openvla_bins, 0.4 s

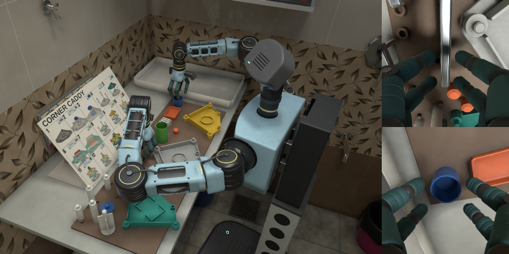R -59 -169 1516, -4 78 63, -52 52 -68, 46, tips 19 -31 131, 19 31 131, -19 31 131, -19 -31 131. L -186 95 1215, -4 78 63, 94 24 -23, 21, tips 19 19 131, 19 -19 131, -19 -19 131, -19 19 131. Base. Camera 904, 4 -78 -63

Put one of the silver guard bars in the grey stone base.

128 128 128 128 128 128 107 128 128 128 128 128 128 128 128 128 128 128 128 128 130 130 128 128 128 0 128 124 127 128 134 127 128 134 127 128 122 127 128 128 128
